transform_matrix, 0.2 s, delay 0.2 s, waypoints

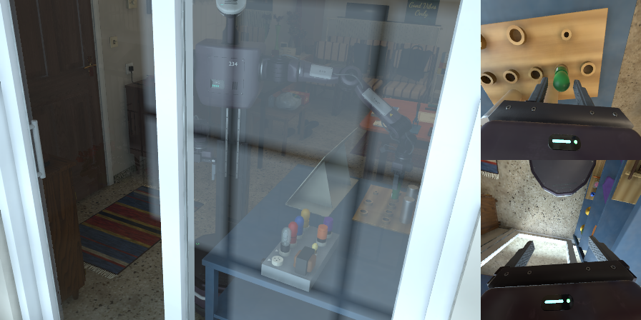R 373 -43 126, 0 0 -100, 0 100 0, 110. L 156 785 88, 0 0 -100, -90 44 0, 51. Base. Camera 2032 441 961, -90 -17 -40, -20 98 3
right matrix: -1.000 0.000 -0.002 0.373 0.000 1.000 -0.002 -0.043 0.002 -0.002 -1.000 0.126; gripper: 0.110
left matrix: -0.442 -0.897 0.003 0.156 -0.897 0.442 0.003 0.785 -0.004 -0.001 -1.000 0.088; gripper: 0.051
base: 0.000 0.000 0.000

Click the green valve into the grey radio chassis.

right matrix: -1.000 0.000 -0.001 0.373 0.000 1.000 -0.001 -0.042 0.001 -0.001 -1.000 0.127
left matrix: -0.443 -0.897 0.005 0.156 -0.897 0.443 0.005 0.785 -0.007 -0.002 -1.000 0.054
base: 0.000 0.000 0.001
